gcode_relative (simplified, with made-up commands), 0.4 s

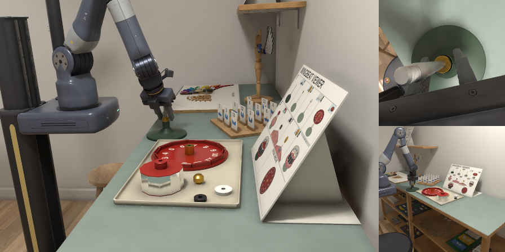R 385 -3 72, 16 47 -87, 95 -32 0, 36. Base. Camera 627 -1249 398, -12 95 -28, 99 11 -5

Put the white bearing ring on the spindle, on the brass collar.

G91 G1 X-2.4 Y-40.2 Z48.0 A0.1 B-0.1 C-1.4 S35.6
